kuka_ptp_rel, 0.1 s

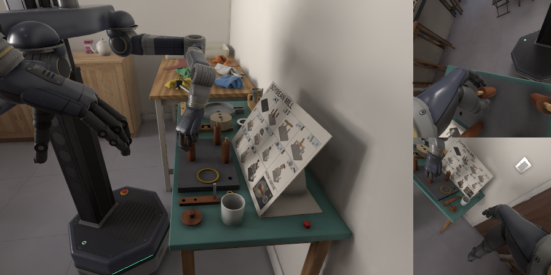R joints 75 90 -42 61 94 -107 -44, 440 -509 1094, 0 0 -100, 82 57 0, 96, tips 15 -12 123, 21 106 124, 4 106 125, -13 107 122, -28 104 102. L joints 4 87 -95 68 106 -72 -56, 458 -66 843, 12 25 -96, 42 87 28, 33, tips 14 -22 124, 24 -71 125, 5 -71 125, -10 -41 61, -22 -40 55. Torso joints 499. Base. Camera 707 -766 1301, -23 83 -51, 97 26 -1

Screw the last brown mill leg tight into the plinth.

R: PTP_REL {A1 0.20, A2 -0.60, A3 -0.14, A4 0.59, A5 -0.15, A6 0.25, A7 -0.02}
L: PTP_REL {A1 1.21, A2 0.81, A3 -1.86, A4 3.22, A5 -3.62, A6 4.08, A7 14.24}
L: GRIP(33.6)
SET_torso({t1 4.1})
